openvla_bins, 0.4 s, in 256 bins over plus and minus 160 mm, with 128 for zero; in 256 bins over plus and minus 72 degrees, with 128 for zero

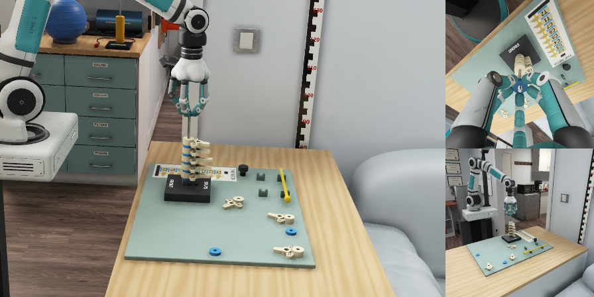R -94 -109 1810, -6 93 35, 100 5 3, 25, tips 0 -18 147, 19 -6 147, 12 17 147, -13 17 146, -19 -6 147. Base. Camera 802, 6 -94 -35

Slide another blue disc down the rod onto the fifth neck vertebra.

126 168 143 128 128 128 16 128 128 128 128 128 128 128 128 128 128 128 128 128 128 128 128 128 128
